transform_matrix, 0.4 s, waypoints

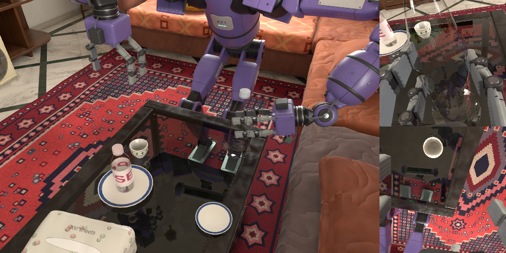R 605 -145 318, 0 0 -100, 0 -100 0, 128. L 456 200 150, 19 -95 -26, -98 -20 0, 62. Camera 1201 348 723, -71 -31 -63, -40 91 0
right matrix: 1.000 0.001 0.000 0.605 0.001 -1.000 0.000 -0.145 0.000 0.000 -1.000 0.318; gripper: 0.128
left matrix: 0.051 -0.980 0.192 0.456 -0.252 -0.199 -0.947 0.200 0.966 0.000 -0.257 0.150; gripper: 0.062

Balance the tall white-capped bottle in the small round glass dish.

left matrix: 0.052 -0.980 0.193 0.456 -0.253 -0.200 -0.947 0.200 0.966 0.001 -0.258 0.146; gripper: 0.098
